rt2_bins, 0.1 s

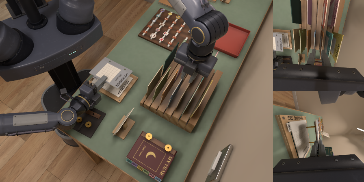R 345 111 887, -41 90 -14, -6 13 99, 2. L 589 316 1039, -4 -2 -100, 91 40 -4, 18. Base. Camera 827 -42 1654, -41 26 -87, 56 83 -1

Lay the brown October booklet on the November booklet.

0 128 128 125 125 127 128 255 129 128 116 128 128 128 213 128 128 128
